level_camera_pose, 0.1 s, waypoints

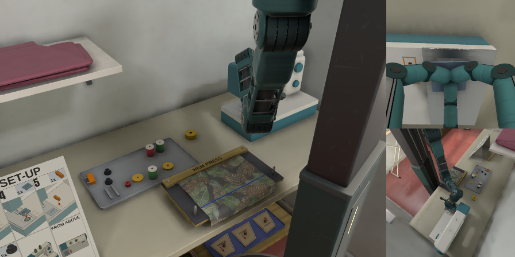R 249 679 1118, 0 100 0, -100 0 -10, 5, tips 0 -9 134, 7 4 136, -13 7 136. Base. Camera 771, -1 55 83, 100 2 0
R562670530500600500400500490005t500500500i500500500m500500500 B500500500

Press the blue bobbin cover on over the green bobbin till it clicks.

R562670530500600500401500489000t500502499i493496494m508496495 B501500500
